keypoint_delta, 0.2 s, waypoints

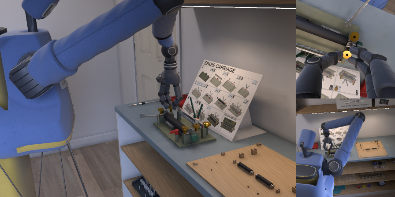R 87 502 1476, 0 100 1, -61 0 79, 14, tips 0 -18 176, 15 19 177, -15 17 178. Base. Camera 597, -1 30 95, 100 5 0

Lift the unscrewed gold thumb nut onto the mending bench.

R500500501500500524501501475t500505498i500495498m500496499 B500501500
